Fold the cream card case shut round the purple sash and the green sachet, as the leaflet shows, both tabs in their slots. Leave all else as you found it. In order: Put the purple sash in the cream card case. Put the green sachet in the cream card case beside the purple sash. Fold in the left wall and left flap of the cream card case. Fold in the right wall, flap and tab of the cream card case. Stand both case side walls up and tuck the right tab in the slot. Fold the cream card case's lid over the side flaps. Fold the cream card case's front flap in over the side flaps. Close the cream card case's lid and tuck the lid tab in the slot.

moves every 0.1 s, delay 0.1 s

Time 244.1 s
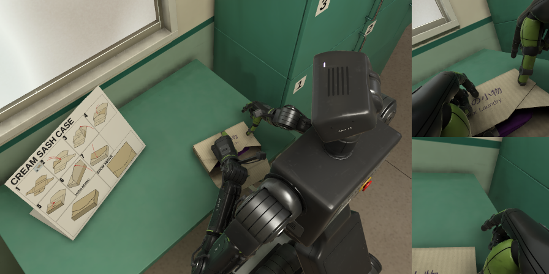C556 R541793461454589502488491599058t515497624i515596626m506544575r490540566l479539559e637778419 L523798435514588545542536417039t515490615i515416616m506456574r491460566l479461559e504776320

L514495478501500499500t500501500
L519496472503499499500e514499471
L524497468504499499500t501501501
R500501500 L528498465504499499500
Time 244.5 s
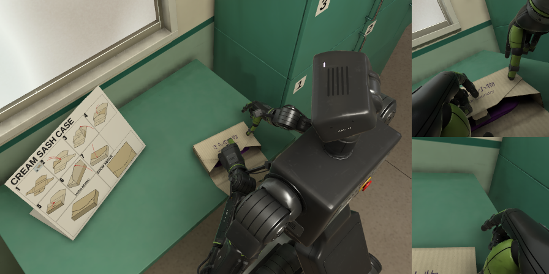C556 R541793461454589502488491599058t515497624i515596626m506544575r490540566l479539559e637778419 L530796424514587548544538418040t514491615i515416616m506456574r491460566l479461559e508776311

R501496501 L528502465505498499500
R502489502 L526505469505498499500
R503484505500499500500 L520510477504499499500e525489471
R505483507 L513514485503499499500e518491480
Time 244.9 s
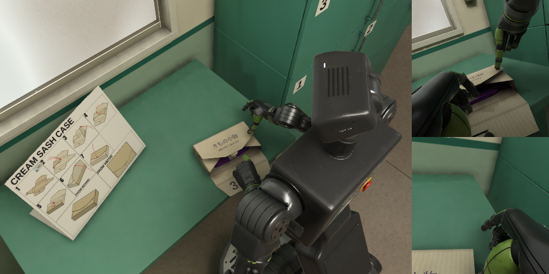C556 R541790461454589502488491599057t512497624i515596626m506544575r490540566l479539559e637778419 L542797410514583554546543422040t515491616i515416616m506456574r491460566l479461559e522773293

R508485508 L506517492502499499500
R510489508t501500500 L502517497502499500500
R513496506 L500515500
R513502503t502499500 L499512501
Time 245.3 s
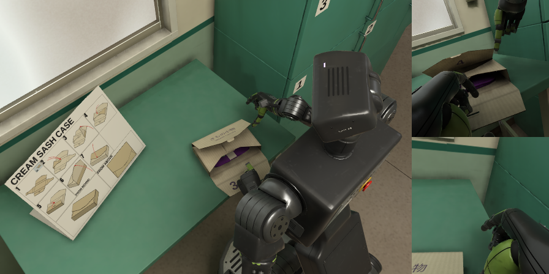C556 R545785465454589502487491599057t512498624i515596626m506544575r490540566l479539559e638776423 L545805407514581557547545424040t515491616i515416616m506456574r491460566l479461559e530770287

R508509496t502499500 L498507501
R501514491 L499502500
R493514489
R488512491
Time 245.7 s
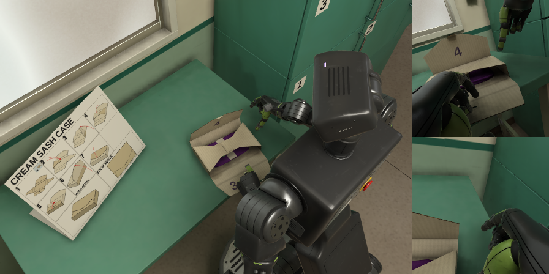C556 R548789463454589502487491599058t514497624i515596626m506544575r490540566l479539559e644775420 L544807407514581557547545424040t515491616i515416616m506456574r491460566l479461559e532770287

R489510494
R493508496
R497505498
R499504500e501499502
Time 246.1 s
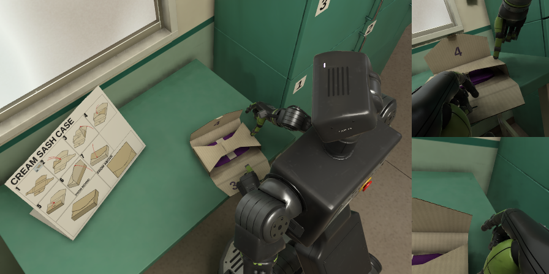C556 R544794460454589502487491599058t514497624i515596626m506544575r490540566l479539559e641777417 L544807407514581557547545424040t515491616i515416616m506456574r491460566l479461559e532770287

hold
hold
hold
L491499504
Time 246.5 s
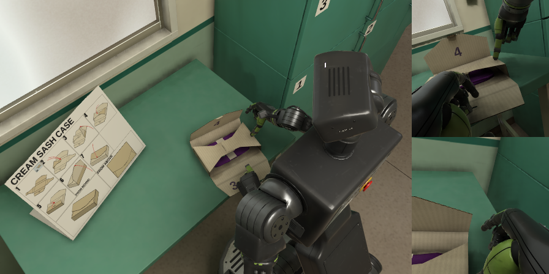C556 R544794460454589501487492599058t515497624i515596626m506544575r490540566l479539559e641776417 L544807407514581557547545424040t515491616i515416616m506456574r491460566l479461559e532770287

L483498507
L480497507500501500500
L482495506
L488488504499500499500
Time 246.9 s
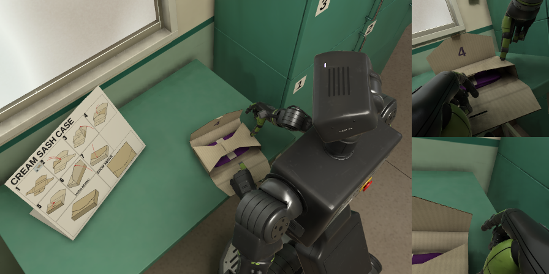C556 R544794460454589501487492599058t515497624i515596626m506544575r490540566l479539559e641776417 L538806410514581557546545424040t515491616i515416616m506456574r491460566l479461559e526771289

L494482502498500499500
L495478504498501500500
L494475507498501500500
L494474510497501499500e475503518
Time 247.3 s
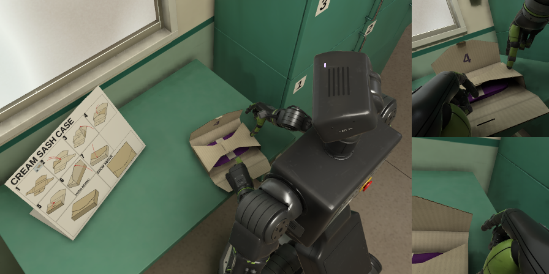C556 R544794460454589501487492599058t516497624i515596626m506544575r490540566l479539559e641776417 L535798411515582555546543423040t515492616i515416616m506456574r491460566l479461559e518771292

L492475513497502499500t500499499
L490477517t500498499
L489479520499501499500
Rt498501500 L488482523498501499500
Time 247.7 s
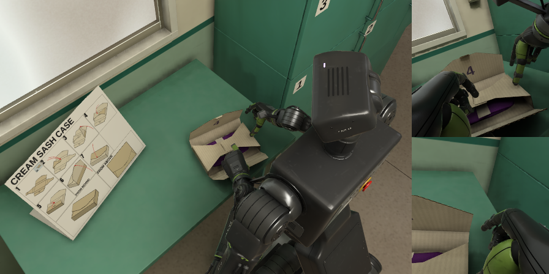C556 R544794460454589501487492599059t516496624i515596626m506544575r490540566l479539559e641776417 L531788417517584552545540420040t514491615i515416616m506456574r491460566l479461559e508773301

L486487525t501499500
L485492526499500499500
Rt497501500 L485497525499500498500
L485502524499501497500
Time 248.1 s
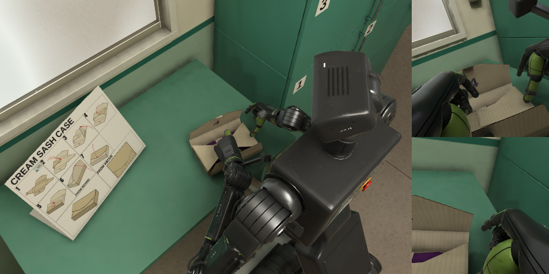C556 R544794460454589501487492599059t516496624i515596626m506544575r490540566l479539559e641776417 L525783428519584550545538419039t515490615i515416616m506456574r491460566l479461559e501774314

L486507521499501496500
L490513517499501496500
L493517512499501496500
Rt497499500 L495517507499501497500e495498503
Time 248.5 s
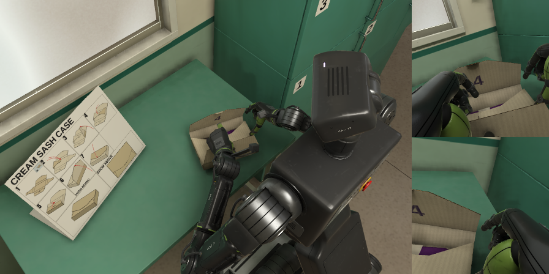C556 R544794460454589501487492599056t516499625i515596626m506544575r490540566l479539559e641776417 L521787437525584548546534418040t516491615i515416616m506456574r491459566l479461559e497773322

Rt496498500 L497519503498500497500t499499500e497498500
Rt496498499 L498518500t498498500r499501500
Rt496497499 Lt498497500
L499515498t497496500l499502500
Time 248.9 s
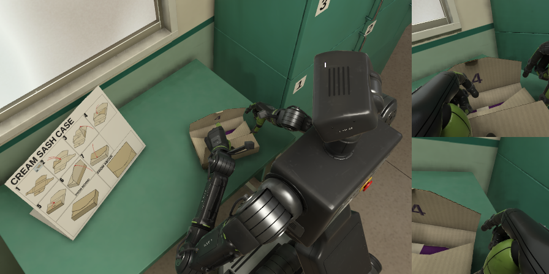C556 R544794460453588501487492599057t516498625i515596626m506544575r490540566l479539559e641776417 L520789438529585545544530415041t518493615i515416616m506456574r490458568l479460560e493771324

Ll500501500
Rt496498499 L500502499502499500500t495502500
Rt496498499
R502499499501502500500t496497499 Lt496503500
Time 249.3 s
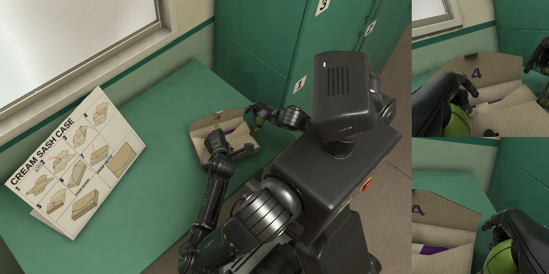C556 R544794460454589501487492599057t515498624i515596626m506544575r490540566l479539559e641776417 L520792439529584546546530417037t516488615i515416616m506456574r490460566l478461560e495772323

R507492499501505501500 Lt496504501
R510486496501509502500 Lt496504501
R510485489501512502500t502501501 Lt496504501
R507489482502514502500 Lt496504500
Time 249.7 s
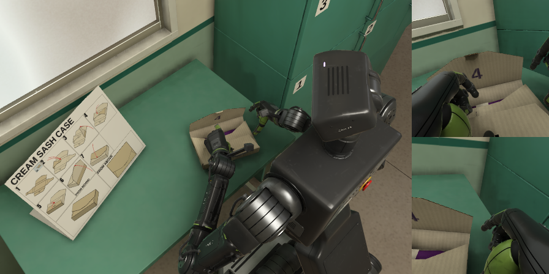C556 R547790459452588507497491600060t512495624i515596626m506544575r490540566l479539559e641777413 L520792439529584547546530417038t515489615i515416616m506456574r490460566l478461560e495772323

R503494479502515502500t503502501e487506470
R499499481502514502500e488504482
R497504487501511502500e491502494
R496507493500508502500e495501500
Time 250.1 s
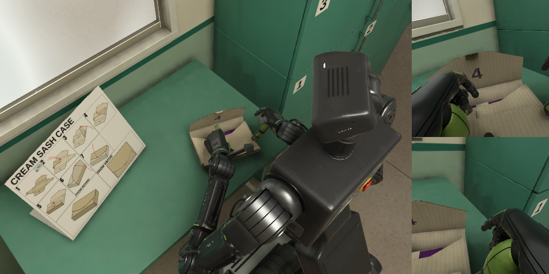C556 R548788451452586519519488598058t515497625i515596626m506544575r490540566l479539559e636779402 L520792438529584547546530417040t514491615i515416616m506456574r490460566l478461560e495773323

R498509497500504501500e498500502
R499508500500501500500 L499496499498501500500t498501500
R499507502 L495481497492505499500
R499506502 L492466497488509498500t501500500
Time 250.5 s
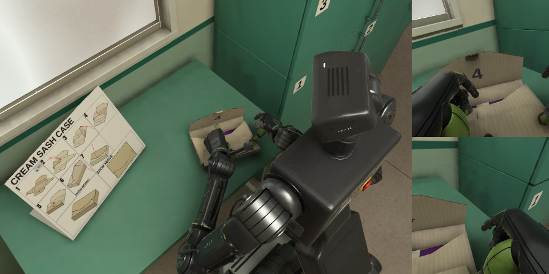C556 R547792451452585522524488596058t515497625i515596626m506544575r490540566l479539559e635779402 L519791438530585544545527415041t512492615i515416616m506456574r490460566l478461560e494772324

R499506502 L489459498485511499500t502499500
R499505501 L487459502484511500500t503498500
L485463509484511501500
Rt500500499 L484470517485511500500
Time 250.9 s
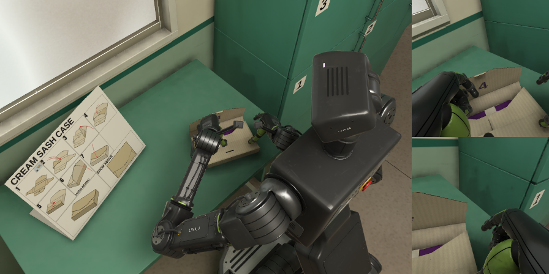C556 R547793451452585522524489596058t516497625i515596626m506544575r490540566l479539559e635779402 L514774438536591519532507405040t515491615i515416616m506456574r490460566l478461560e478760336

Rt499500499 L485480525485511499500
L487491527485510499500
R500502500 L490502524487508500500
R500502500 L493509517491506500500
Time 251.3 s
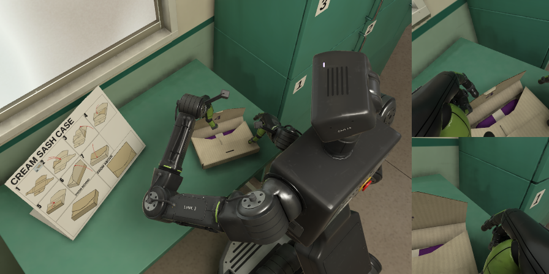C556 R547793451452585521524489596059t516496624i515596626m506544575r490540566l479539559e635779402 L508767447538592492516485403039t515490615i515416616m506456574r490460566l478461560e472746356

L498514506495503500500
Rt498501501 L500514499498501500500
L500508498
Rt498502501 L500501499
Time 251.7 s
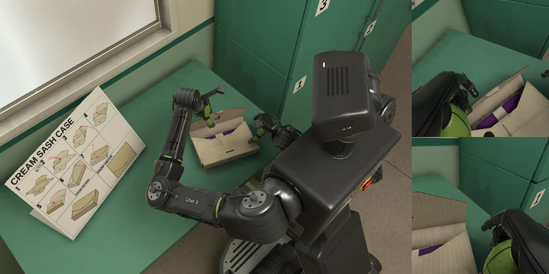C556 R547793451452585521524489596059t516496624i515596626m506544575r490540566l479539559e635779402 L507773449538591483512477403039t515490615i515416616m506456574r490460566l478461560e474745363

hold
Rt497501500
hold
Rt497502500
L501499499
L501498499
hold
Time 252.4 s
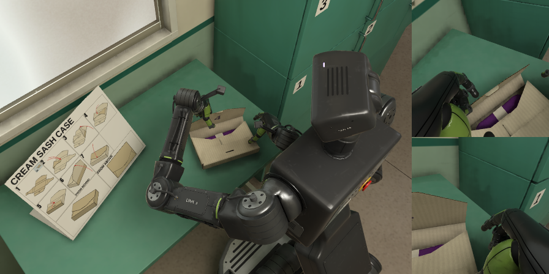C556 R547793451452585521524490596059t516496625i515596626m506544575r490540566l479539559e635779402 L507773449537591484512478403039t515490615i515416616m506456574r490460566l478461560e474745362

Rt497502500
hold
Rt496502500
L502500495
L504501489
L506502483501500500500
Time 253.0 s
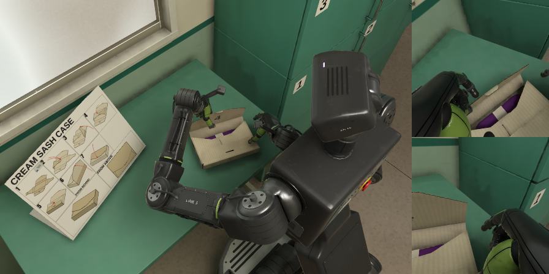C556 R547793451452585521524490596059t516496624i515596626m506544575r490540566l479539559e635779402 L507773449537591484512478403039t515490615i515416616m506456574r490460566l478461560e474745362

L508504480502499500500
Rt496503500 L509506479503499500500
L509509477503499501500
L508512477503499501500
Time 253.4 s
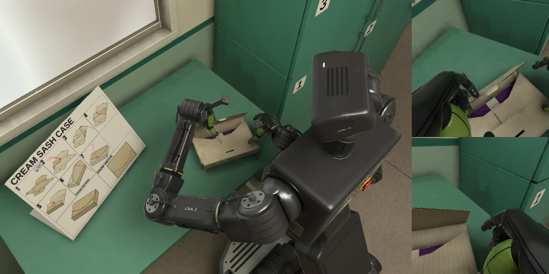C556 R547793451452585521524490596058t515496624i515596626m506544575r490540566l479539559e635779402 L510775441537592487513481403039t515490615i515416616m506456574r490460566l478461560e473749354

L508514479503499500500
L508516482502499500500
L507517485502499501500
R500501500 L505517488503499501500i499500500
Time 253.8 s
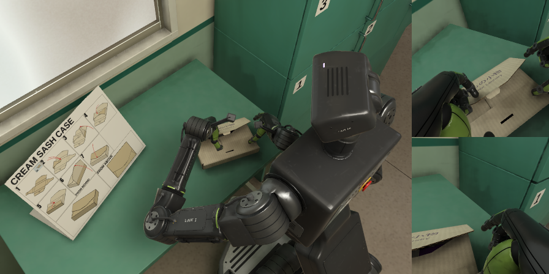C556 R547793451452585521524489596058t515497624i515596626m506544575r490540566l479539559e635779402 L514781432536593492515485402039t515490615i515416616m506456574r490460566l478461560e473754343

R500500501 L504516490i499500501
R500500502t496502500 L503514493502500500500
R500500503t496502500 L502511495
R500500503 L502508497501499500500
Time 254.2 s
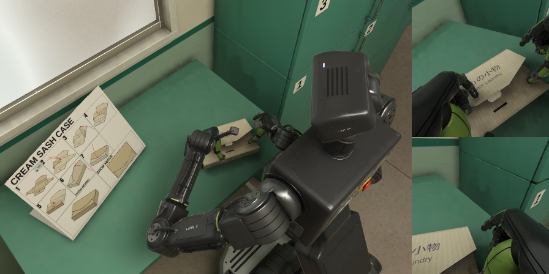C556 R547793451452585522524489596058t514497624i515596626m506544575r490540566l479539559e635780402 L515789428536593496516489402039t515490615i515416617m506456574r490460566l478461560e475757336

R500501503t497503500 L502505498
L501503499
R500502501t499504501
Li501499499
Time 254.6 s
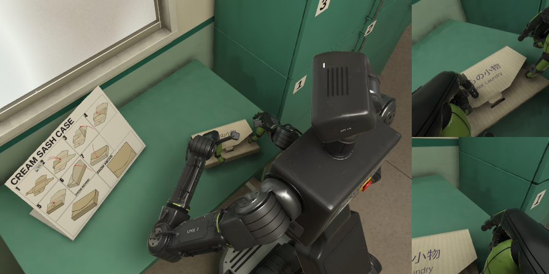C556 R546793452452585521524489596060t513495624i515596626m506544575r490540566l479539559e635780403 L516791426536593497517490402039t515490615i515416617m506456574r490460566l478461560e476758333

Rt499505501
hold
R500502501
Rt500505501
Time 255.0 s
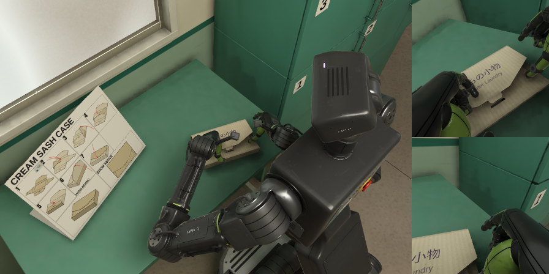C556 R546793452452585521524490597059t514496624i515596626m506544575r490540566l479539559e635780403 L516791426536593497517490402040t515490615i515415616m506456574r490460566l478461560e476758333

hold
Rt500506501 L501500501
L501500502
Li499500501
Rt499505500
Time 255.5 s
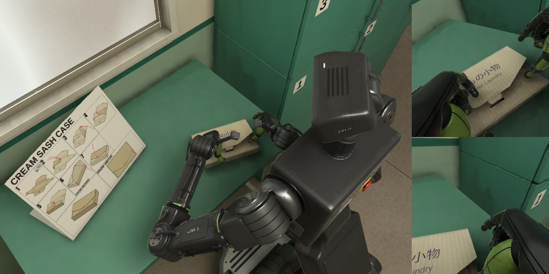C556 R546793452452585521524490597058t515497625i515596626m506544575r490540566l479539559e635780403 L516792427536593497517490402039t515490615i515415616m506456574r490460566l478461560e476758334

hold
hold
Rt498503500
hold
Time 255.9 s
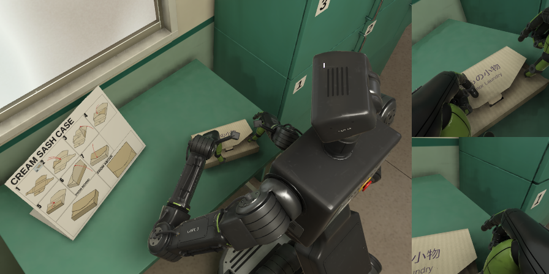C556 R546793452452585521524489596057t516498624i515596626m506544575r490540566l479539559e635780403 L516792427536593497517490402039t515490615i515415617m506456574r490460566l478461560e476758334

hold
Rt498502501 L500501500
L500503500e498498499
L500504499i500500499
Rt497501500 L500503499
hold
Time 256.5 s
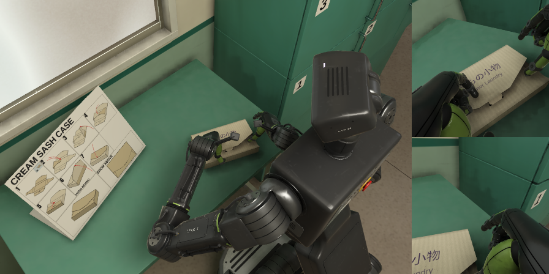C556 R546793452452585521524489596057t516498625i515596626m506544575r490540566l479539559e635780403 L516793427536593497517490402039t515490615i515416616m506456574r490460566l478461560e476758334

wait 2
Rt497500500 L500500501
R500502499 L500500502i501500501
L500500502
R500502499
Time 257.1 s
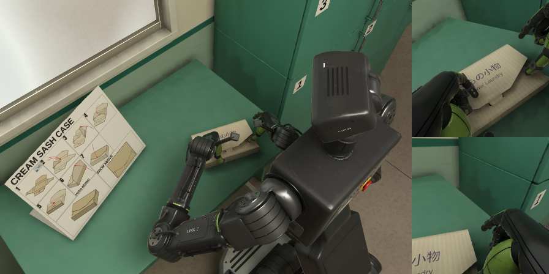C556 R546793452452585522524489596057t516498625i515596626m506544575r490540566l479539559e635780403 L516793427536593497517490402039t515490615i515416616m506456574r490460566l478461560e476758334

Rt496499499
hold
hold
Rt496498499 Li499499500
hold
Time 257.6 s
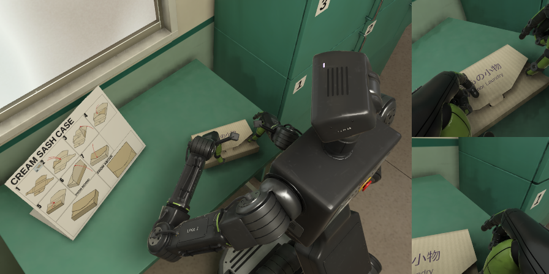C556 R546793452452585522524489596057t516498624i515596626m506544575r490540566l479539559e635780403 L515793427536593497517490402039t515490615i516416617m506456574r490460566l478461560e476758334

R501502498 L500499501
R501502497t495498500
R501502497 L500499501
R501502497 L500499501
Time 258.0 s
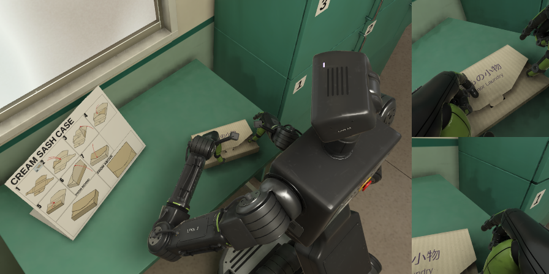C556 R547793452452585522525489596057t516498624i515596626m506544575r490540566l479539559e635779402 L515793428536593497517490402039t515490615i515416616m506456574r490460566l478461560e476758334

hold
Rt495497499
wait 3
Li500499500
Rt494496499
hold
hold
Rt494496498 L500501499
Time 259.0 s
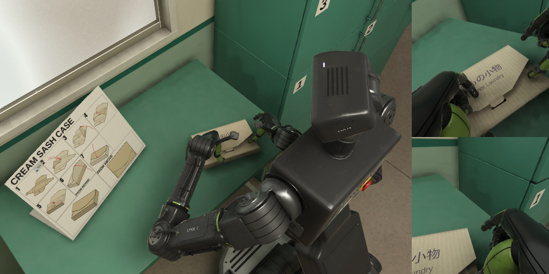C556 R547793451452585522525489596057t515498625i515596626m506544575r490540566l479539559e635779402 L515793428536593497517490402039t515490615i515416616m506456574r490460566l478461560e476758334

L501502499
R500502499t494496498 L501502499
R500502500 L501501499
L501501499
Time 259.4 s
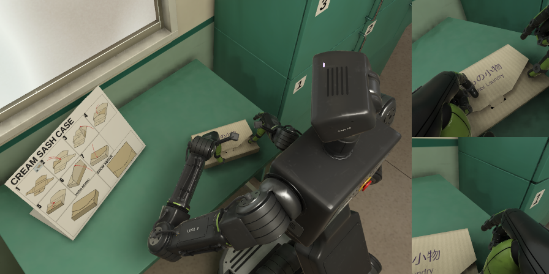C556 R547793452452585522525489596058t515497624i515596626m506544575r490540566l479539559e635779402 L515794428536593497517490402039t515490615i515416616m506456574r490460566l478461560e476758334

hold
hold
R500502500 L501501499
R500502501 L501501498
R500502501 L501502498
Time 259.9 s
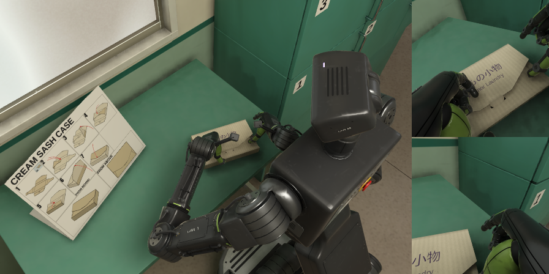C556 R547793452452585522525489596060t514495624i515596626m506544575r490540566l479539559e635779402 L515794427536593497517491402040t515490615i515415616m506456574r490460566l478461560e476758334

R499502501t495499500 L501502498
R499502501 L501503498
R500502501t496501501 Li500501500
Rt497501500 L501503499
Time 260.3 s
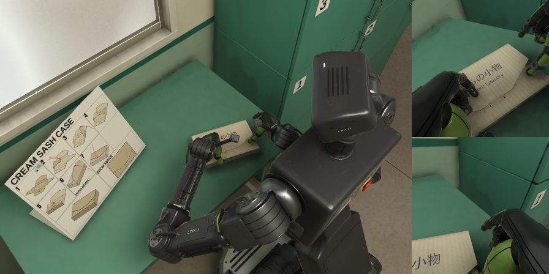C556 R546793452452585521524490596061t513494624i515596626m506544575r490540566l479539559e635780403 L516795427536593498517491402040t515490615i515415616m506456574r490460566l478461560e476758333

Rt497502500
Li500501501
Rt498503500
hold
R499502501t498504501 L501502498
R499502502 L501501498
R499502502t499505501 L501501498i500502501
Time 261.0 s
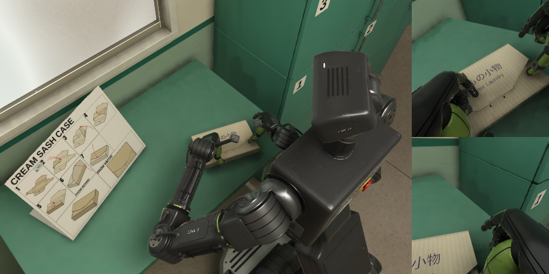C556 R546793452452585521524490596061t514494624i515596626m506544575r490540566l479539559e635780403 L516795427535593498517491402040t515490615i515415616m506456574r490460566l478461560e476758333

R499502503 L501502498
Rt500506501 L501502498
R499502503t500507501
Rt500508501 L501503499i500503500
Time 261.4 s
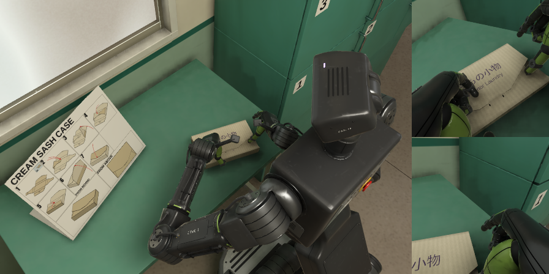C556 R546793453452585521524490597061t513493624i515596626m506544575r490540566l479539559e634780403 L516794426536593498517491402040t515490615i515415617m506456574r490460566l478461560e476758332

Rt500508501
Rt499508501
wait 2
L500501499
L500499499
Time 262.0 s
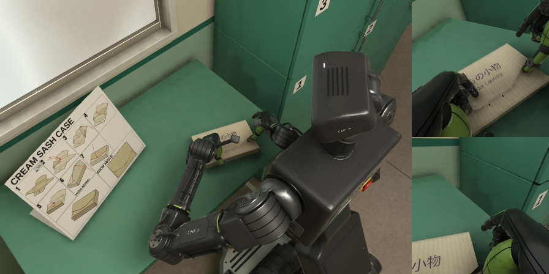C556 R546793453452585521524490597058t515497624i515596626m506544575r490540566l479539559e634780403 L516795426536593498517491402039t515490615i515416616m506456574r490460566l478461560e476758332

L500498499
Rt498506500 L500497500
Rt498506500 Li500499500
L501498501
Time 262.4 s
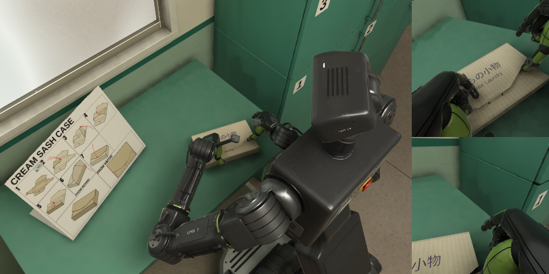C556 R546793453452585521524489596057t516498624i515596626m506544575r490540566l479539559e634780403 L516794426536593497517490402038t515490615i515418617m506456574r490460566l478461560e476758332

Li500498500
hold
Rt497504501
Rt497503501
hold
Rt496503500
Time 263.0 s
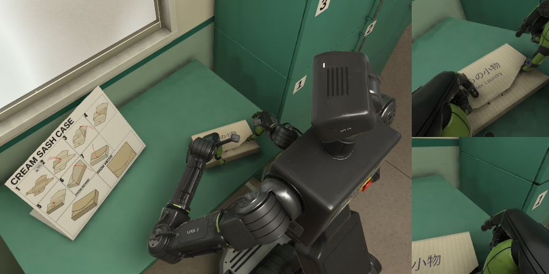C556 R546793453452585521524489596056t516499625i515596626m506544575r490540566l479539559e634780403 L516794426536593497517490402039t515490615i515416617m506456574r490460566l478461560e476758333

Rt496502500
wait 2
Rt496502500 L500501500
L500503500
Rt495501500 L501504500
L501504500
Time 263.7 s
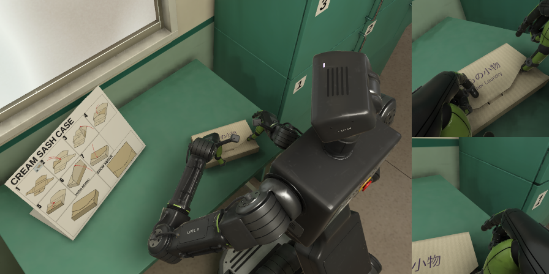C556 R546793454452585522524489596057t516498625i515596626m506544575r490540566l479539559e634780403 L516794426536593497517490402039t515490615i515416617m506456574r490460566l478461560e476758333

Li500499500
Rt495500500
hold
Rt495500499
Li499498500
R502500499
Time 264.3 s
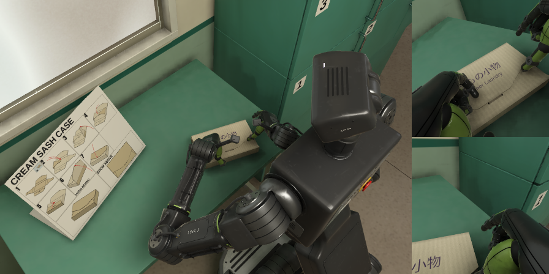C556 R546793454452585522524489596057t515498625i515596626m506544575r490540566l479539559e634780403 L516795426536593497517491402039t515490615i515417616m506456574r490460566l478461560e476759332

R503497499t495500499 Li499497501
R504495499t495499500 L500500499
R505494498t498499500 L500498499
R504494498t503499501 L500497500
